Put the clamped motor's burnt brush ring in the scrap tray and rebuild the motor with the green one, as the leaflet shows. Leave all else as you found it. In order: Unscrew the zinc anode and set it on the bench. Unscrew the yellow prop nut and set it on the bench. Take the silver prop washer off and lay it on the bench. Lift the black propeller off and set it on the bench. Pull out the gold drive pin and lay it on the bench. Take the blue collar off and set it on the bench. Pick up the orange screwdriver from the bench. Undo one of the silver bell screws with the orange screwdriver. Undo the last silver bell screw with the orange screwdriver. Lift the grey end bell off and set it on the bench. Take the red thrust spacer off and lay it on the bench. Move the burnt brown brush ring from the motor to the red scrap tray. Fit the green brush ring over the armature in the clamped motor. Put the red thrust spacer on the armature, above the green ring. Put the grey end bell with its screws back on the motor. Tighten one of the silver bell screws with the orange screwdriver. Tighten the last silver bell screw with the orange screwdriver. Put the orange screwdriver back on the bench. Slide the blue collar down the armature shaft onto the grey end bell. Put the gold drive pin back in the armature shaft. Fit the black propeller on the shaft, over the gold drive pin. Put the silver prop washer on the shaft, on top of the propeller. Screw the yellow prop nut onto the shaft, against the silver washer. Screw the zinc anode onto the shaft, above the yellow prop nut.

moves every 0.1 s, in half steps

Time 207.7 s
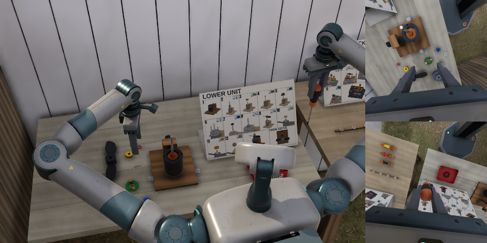C544 R617772565499600500405499469029e677738514 L445800529500600500499500400070e393741462

L462624493500464500500e478554483
L473630496500466500500
L478632495501466502500
L478634495501468502500
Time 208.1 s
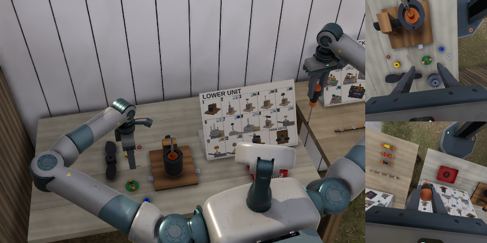C544 R617772565499600500405499469029e677739514 L439822528500600500519500402070e389751459

L480632494502468499500
L482622495502470499500e494554502
L483604496502472499500
L488574496501480502500
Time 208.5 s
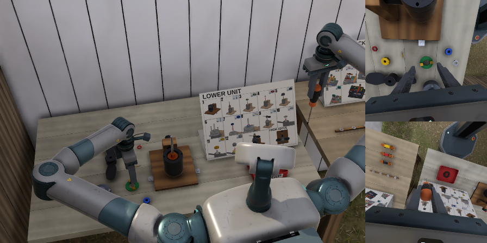C544 R617772565499600500405499469029e677739514 L436843528500600500537500407070e388760459

L493540497
hold
L501502497502500499500
hold
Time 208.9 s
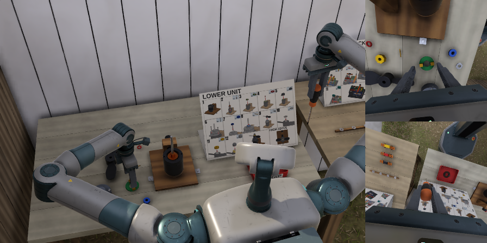C544 R617772565499600500405499469029e677739514 L435848528499600500541500409070e388762459

hold
L499514498
L500528496
L500540496
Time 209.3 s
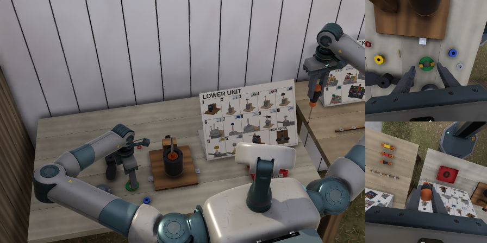C544 R617772565499600500405499469029e677739514 L435850528500600500541500409070e388764459

L500540496
L501538497
L499534498
L499522498
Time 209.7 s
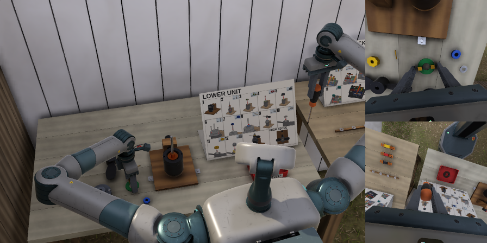C544 R617772565499600500405499469029e677739514 L435857527500600500541500409070e388767460

hold
hold
L501500497500500500460
L499498498500500500460
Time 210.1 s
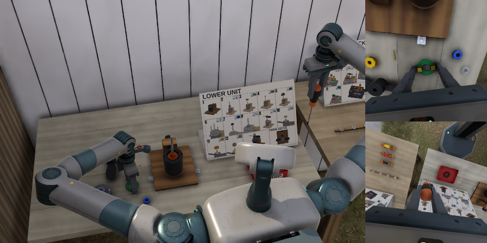C544 R617772565499600500405499469029e677739514 L435859527500600500541500409056e388768460

L499498498500500500460
L499498498500500500490
L501498497500500500490
L501498497500500500490
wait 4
L499478498
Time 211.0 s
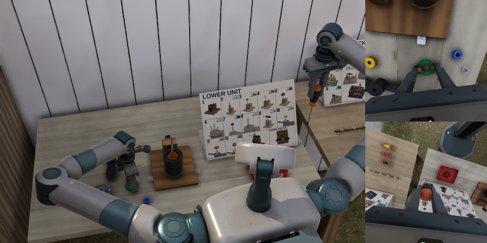C544 R617772565499600500405499469029e677739514 L435859527500600500541500409056e388768460

L502454499500498500500
L511420502500486500500e505458504
Re497494502 L524396504500472500500e508448509
L539380508500456500500e516440521
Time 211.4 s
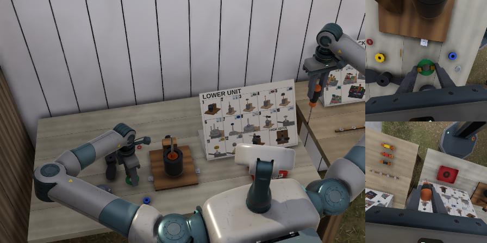C544 R617772565499600500405499469029e677739514 L437846528500600500549500413056e388762460

L547374510500446500500
L551374513500442500500
L552374514500440500500
L554372513499438498500
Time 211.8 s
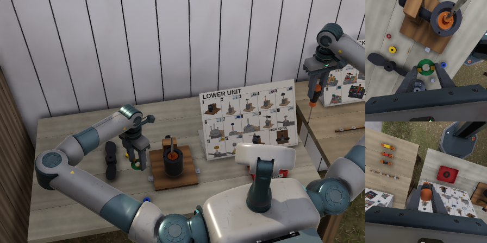C544 R617772565499600500405499469029e677738514 L444828530500600501572501431056e391752463

L554374513499438498500e536428534
L554372513500438500500e539422532
L555374512500438500500e545420533
L567386516500434500500
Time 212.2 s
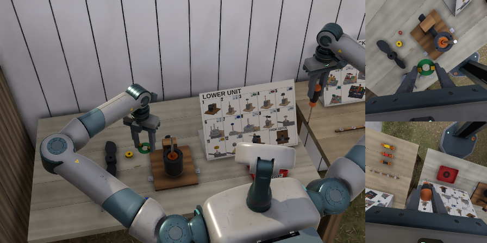C544 R617772565499600500405499469029e677738514 L454804533500600500594500465056e397740468

L581404522500432500500
L598438527500432500500
L608468531500436500500
L601492528500446500500
